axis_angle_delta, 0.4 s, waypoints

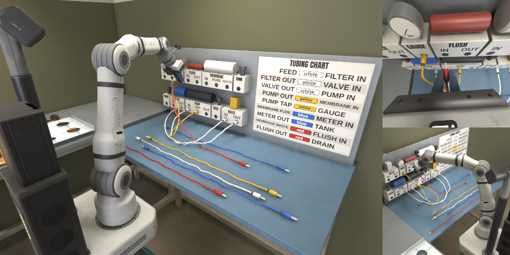R 631 198 273, 60 5 -80, 7 -100 -1, 13. Camera -255 -664 531, 68 61 -40, 66 -75 -2

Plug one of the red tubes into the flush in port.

position: 1.9 0.3 -1.0; rotation: 0.04 -0.04 -1.00 3.1; gripper: 0.0
